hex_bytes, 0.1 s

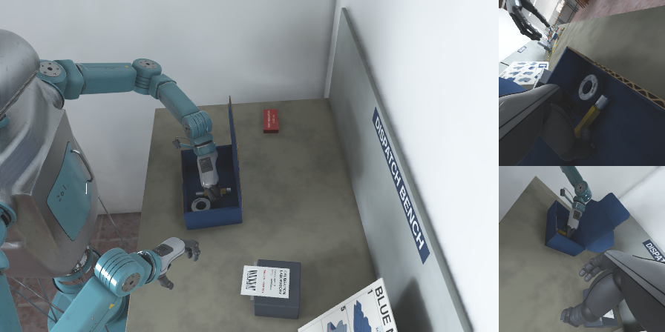R -191 901 453, 17 99 -1, 51 -8 86, 67, tips 15 5 124, 21 88 125, 4 88 126. L -133 1036 775, 24 97 3, -12 0 99, 17, tips 17 -25 106, 17 -69 108, 6 -44 74. Base. Camera 1046, -3 76 65, 100 3 0

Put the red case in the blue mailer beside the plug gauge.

8008008008008008004D08008008008008008008008008007C8800728800800800D2C800800800800800800800800800800800800
